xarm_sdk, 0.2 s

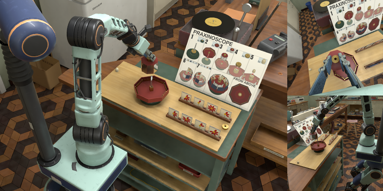R 555 76 1055, 58 -10 -81, -16 -99 0, 27. Base. Camera -506 -549 1996, 61 38 -70, 53 -85 0
arm.set_servo_cartesian([555.1, 76.0, 1054.5, 180.0, -36.3, -9.2])
arm.set_gripper_position(168)
base.move(0.0, 0.0, 0.0)

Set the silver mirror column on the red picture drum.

arm.set_servo_cartesian([535.2, 51.5, 1052.5, 179.4, -36.2, -2.9])
arm.set_gripper_position(0)
base.move(-0.1, 0.2, 0.0)
